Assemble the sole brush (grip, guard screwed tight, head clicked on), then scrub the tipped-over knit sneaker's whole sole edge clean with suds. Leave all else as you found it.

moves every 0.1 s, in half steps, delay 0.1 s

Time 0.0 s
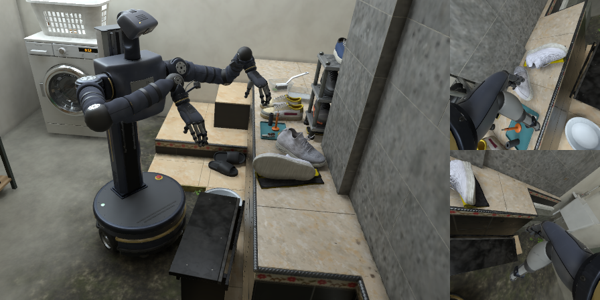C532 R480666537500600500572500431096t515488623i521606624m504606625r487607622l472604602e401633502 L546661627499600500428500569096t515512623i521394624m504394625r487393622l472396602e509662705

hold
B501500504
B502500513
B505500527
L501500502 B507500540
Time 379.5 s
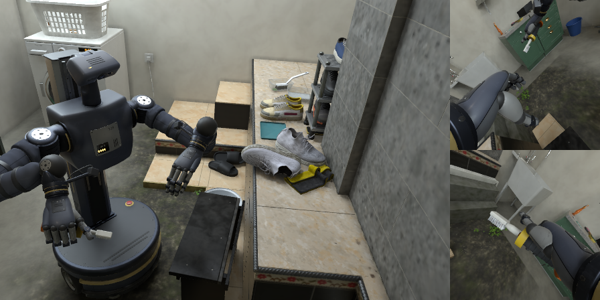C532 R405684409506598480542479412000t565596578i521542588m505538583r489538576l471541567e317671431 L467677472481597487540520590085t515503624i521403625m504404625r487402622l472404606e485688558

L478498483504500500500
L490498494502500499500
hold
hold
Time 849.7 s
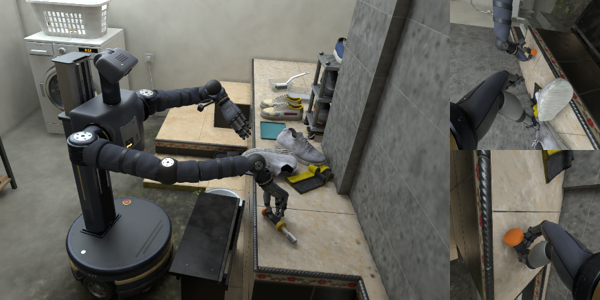C532 R560716483507578438579533551020t515530624i523567626m506563624r490543556l478541551e461671483 L528674571567573510487499599096t515512623i521394624m504393625r488393622l473399604e482672661

R497502494506504481500i500502500m500503500
R495502495508504471500i499500500
R493502495511504462500i500499500e457522415
R491502495513502458500
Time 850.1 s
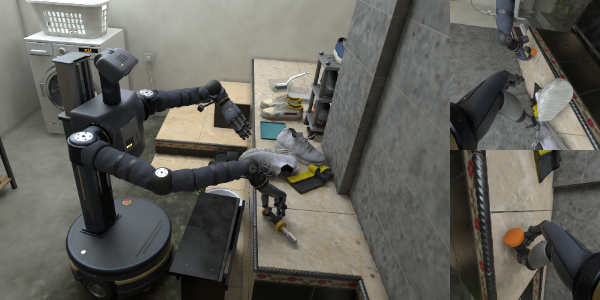C532 R559717482519579442585517550026t515527624i523569625m506567624r490543556l478541551e457674473 L529674571567573509487499599096t515512623i521394624m504393625r488393622l473399604e482672661

R492502497513500458500t500499500m500501500r500499501l500500501
R494504499513500460500t500498500r500498504l500500503
R494504499511502460500i500501500m500502501l500499503
R494504499511502458500t500498500r500498506l501498505
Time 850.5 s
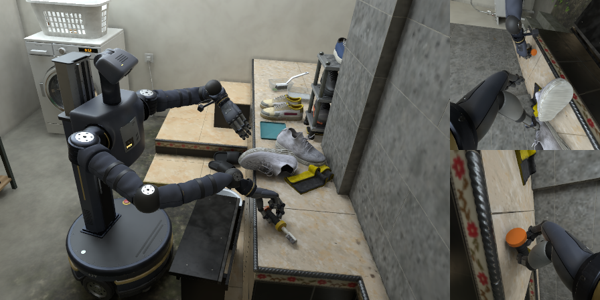C532 R559717482543575449585485550028t515526624i523569625m506568624r490542558l478541553e448681458 L528674571567573509487499599096t515512623i521394624m504393625r488393622l473399604e482672661

R494502499511502458500r500500504l501499503
R496504497513504458500r500500504l500500503
R497504496511506460500r500500502l500500502
R498506498508504467500r500500502
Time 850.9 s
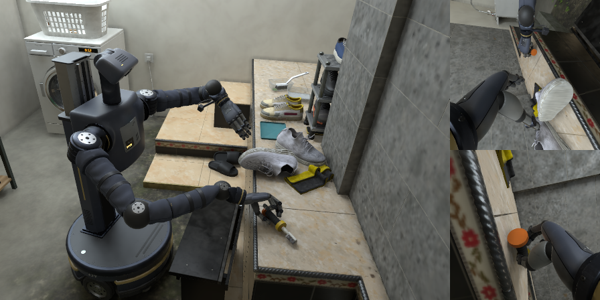C532 R558718482563563454577455545030t515525624i523570625m506569625r490541563l478540557e440694453 L528674571567573509487499599096t515512623i521394624m504393625r488393622l473399604e482672661

R498504498507504475500t500503500i501497500m500496500r500499502l501499502
Ri501496500m500495500
Rt500503500i500496500
Rt500503500i500496500m500495500
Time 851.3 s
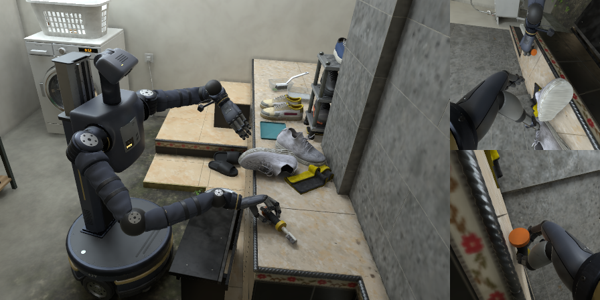C532 R558718482571555456571443541024t515527624i524567625m506565625r490540566l479539559e435705456 L528674571567573510487499599096t515512623i521394624m504393625r488393622l473399604e482672661

Ri500496500m500495500
Rt500503500i500496500m501500500
Ri499499500m500498499
R500502500500500500500t501510497i499496498m500495497r500501498l500501498
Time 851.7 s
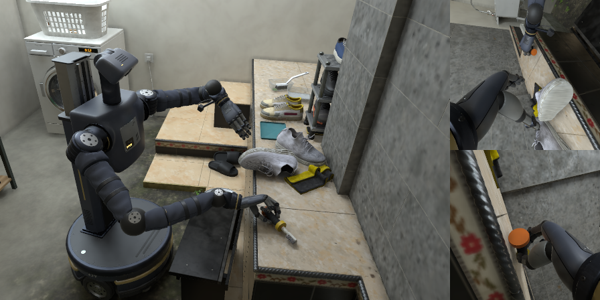C532 R558718482570555455571443541021t515528624i524564626m506564626r490540566l479539559e436705456 L528674571567573510487499599096t515512623i521394624m504393625r488393622l473399604e482672661

Rt501517495i499492497m499490496r500500497
Rt502518494i499491497l501500497
Rm500490496r500500497l501500498
R500500500495500509500i498491498r500500497l501500498
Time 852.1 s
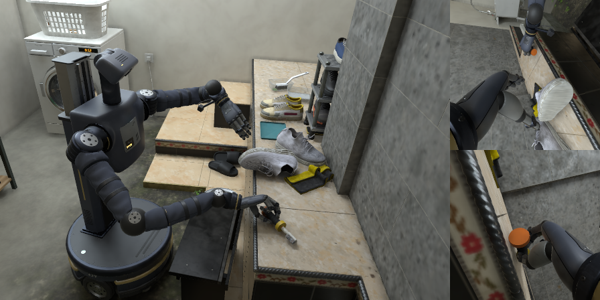C532 R558718482571555455571443541018t515530624i524563625m506563625r491540563l479539557e435705456 L528674571567573510487499599096t515512623i521394624m504393625r488393622l473399604e482672661

R502498502490500517500l500500498
R502498502485500526500r500500497l500500498
R502498502480500535500
R502498502477500539500t501517495i499490497r500501497l500501498
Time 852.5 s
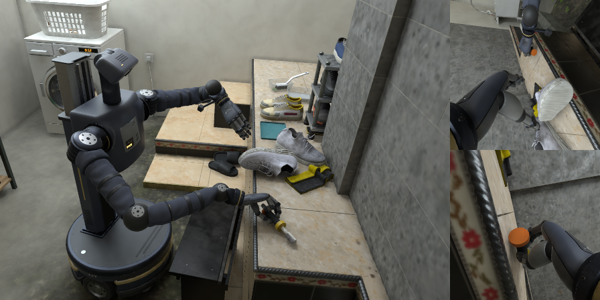C532 R558718482562561450578458546018t516530624i523564625m507562625r491540560l479540554e439699455 L528674571567573510487499599096t515512623i521394624m504393625r488393622l473399604e482672661

R504498501477500541500e540430515
R504498501479500541500
R504500501479500541500r499501499l500501498
R506500503479500539500
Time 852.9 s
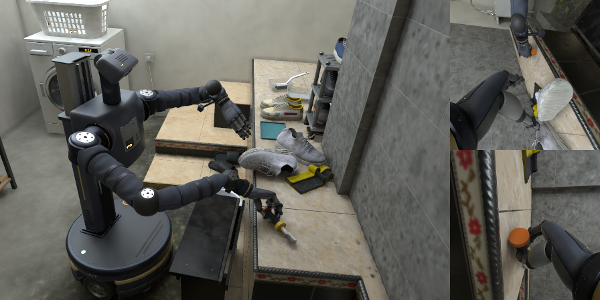C532 R558717482543567439586491550018t516530624i524563625m507562625r491541557l479541553e447684458 L528674571567573510487499599096t515512623i521394624m504393625r488393622l473399604e482672661

R507500505479500539500
R507500505477500539500i499491497m499491497r500501499
R505500505479500539500
R504500503484500530500
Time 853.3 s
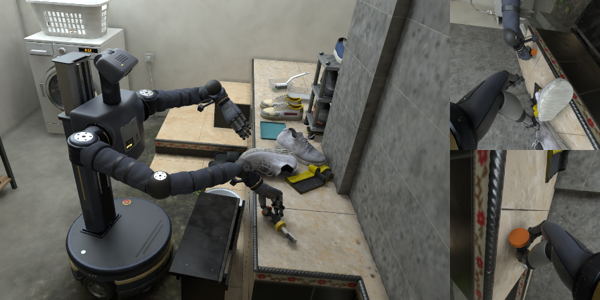C532 R559717482523565427583526549018t516530624i524563625m506562625r490542556l478541551e456676470 L528674571567573510487499599096t515512623i521394624m504393625r488393622l473399604e482672661

R502500502487500522500
R500498502493500511500
hold
R500498500500500500500
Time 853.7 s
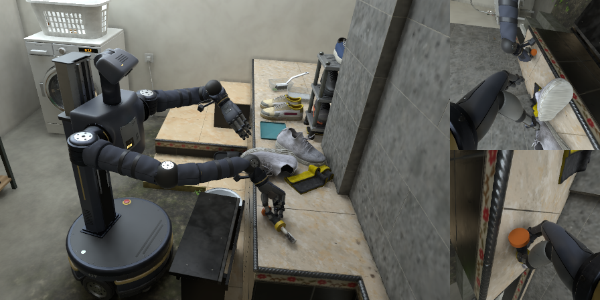C532 R559717483514561422579541546018t516530624i524563625m506562625r490542556l478541551e461673481 L529674571567573510487499599096t515512623i521394624m504393625r488393622l473399604e482672661

hold
hold
R502498502t501514496i499494498m500494498r500501500
R504498501500502498500t500505499i500498499m500498499r500501500
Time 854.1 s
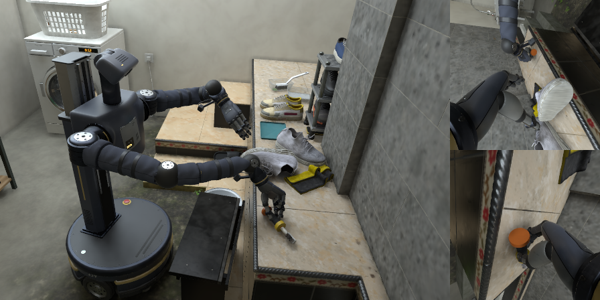C532 R559717483514561422579541546018t516530624i524563625m506562625r490542556l478541551e461673481 L529674571567573510487499599096t515512623i521394624m504393625r488393622l473399604e482672661

Rt500499500i500501500m500501500r500499500
Rt500498500i500502500m500502500r500499500
R500500498497498492500t500497500i500503500m500503500
R498500498496496484500t500496500i500504500m500504500
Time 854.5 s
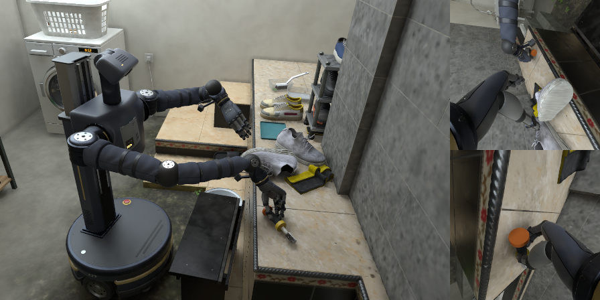C532 R560717483514561422580540546022t516528624i524565625m506564625r490542556l478541551e461673482 L529674571567573510487499599096t515512623i521394624m504393625r488393622l473399604e482672661

R496502499493496475500t500495500i500506500m500507500r500500503l500500503
R496504497490494467500m500506500r500499504l500499503
R496506499491492463500r500499507l501498506e477516451
R496506499491494465500t499499500l500499503
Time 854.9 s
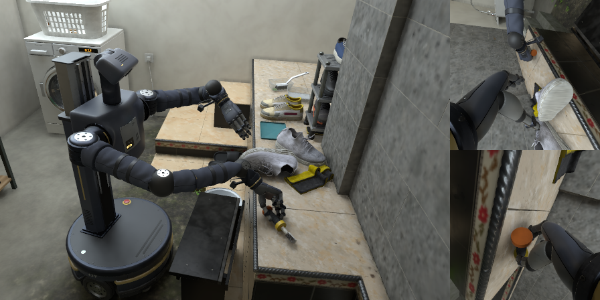C532 R560717482529551419585525547033t516523624i524571625m506571625r490541560l478541554e457676473 L528674571567573509487499599096t515512623i521394624m504393625r488393622l473399604e482672661

R498506498488496467500r500499504l500500503
R498506498484496470500r500500502l500500502
R498506498482498474500r500500502
R500506500479502479500
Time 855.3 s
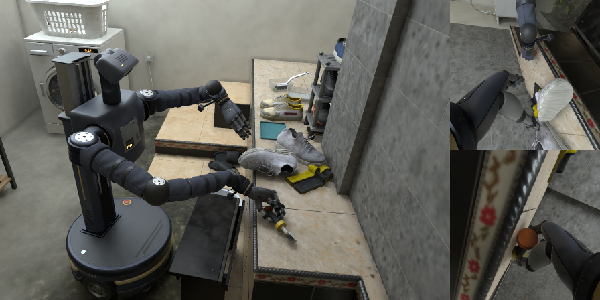C532 R560718482543535417587509548035t515522624i524572625m506572625r490540565l478540558e454680467 L529674571567573510487499599096t515512623i521394624m504393625r488393622l473399604e482672661

R500506500477504479500l500500501
R500506500479502479500
R500504498484502484500
R500502498488502487500l501499501
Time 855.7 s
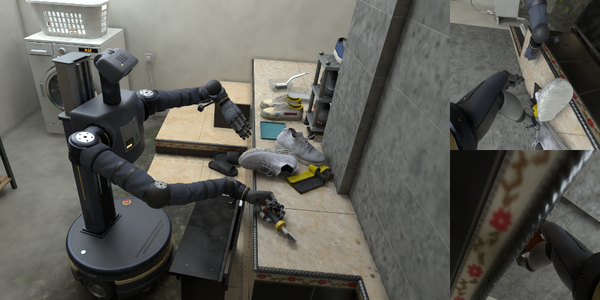C532 R560718482545515412589502546035t515522624i524572625m506572625r490540566l478540559e454685469 L529674571567573510487499599096t515512623i521394624m504393625r488393622l473399604e482672661

R500500500493500493500
hold
hold
Rt500504500i499495500m500495500
hold
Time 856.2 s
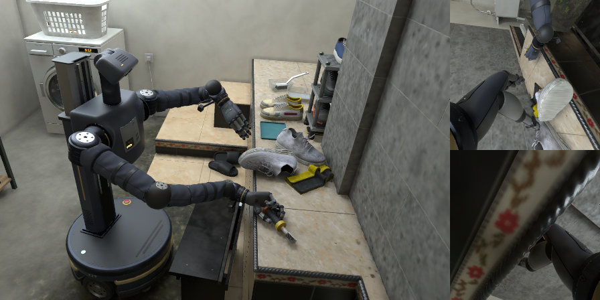C532 R560718482545509411589500546035t515522624i524572625m506572625r490540566l479539560e454687470 L528674571567573510487499599096t515512623i521394624m504393625r488393622l473399604e482672661

Rt500504500i500495500m500495500
Rt500503500i500495500m500494500
Rt500503500i500495500m500495500
Rt500503500i500495500m500494500
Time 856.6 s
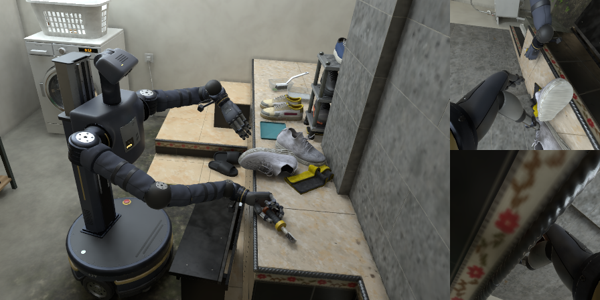C532 R560718482545509411589500546024t515527624i524566625m506565626r490540566l479539560e454687470 L528674571567573510487499599096t515512623i521394624m504393625r488393622l473399604e482672661

Rt500504500i500497500m500494500
Rt500501500i500499500m500499500
Rt501514496i499493498m500494497r500500499l500501499
Rt503528490i498486495m499488493r500500497l500500497
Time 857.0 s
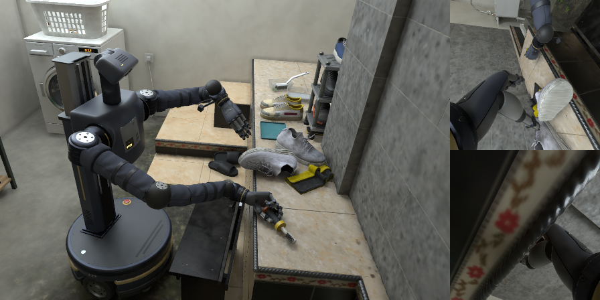C532 R560718482545509411589500546019t515527625i524563626m506561626r490540566l479539560e454687470 L528674571567573510487499599096t515512623i521394624m504393625r488393622l473399604e482672661

Rt504537483i497481492m499483490
Rt504535484r500500497l501500497
Rt504536484i496481493m499482491r500500497l501501497
Rt505535484
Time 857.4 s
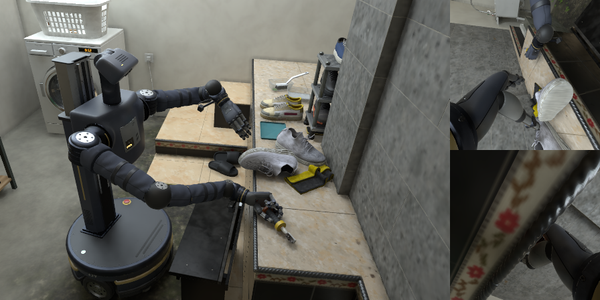C532 R560718481545509411589500546015t515530624i525561625m506560625r491540563l479539557e454687470 L528674571567573510487499599096t515512623i521394624m504393625r488393622l473399604e482672661

Rr499500497l500500498
R498496500i497480492r499500497l500500498
R498490500
R498484500e504488497
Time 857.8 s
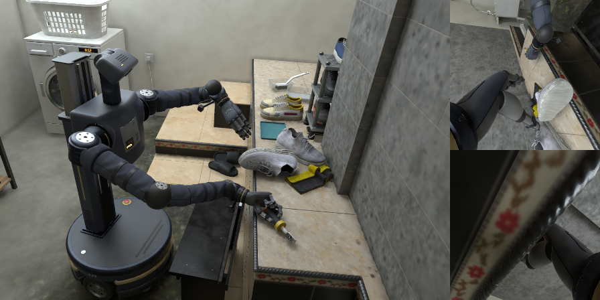C532 R560718482545510411589500546014t515531624i523562626m502558624r490540559l479540554e454687470 L529674571567573510487499599096t515512623i521394624m504393625r488393622l473399604e482672661

R498482500t504535484r500501498l500501499e501482494
R498482500
R498484500
R498488500t503535483m503485492r500501499l500501499
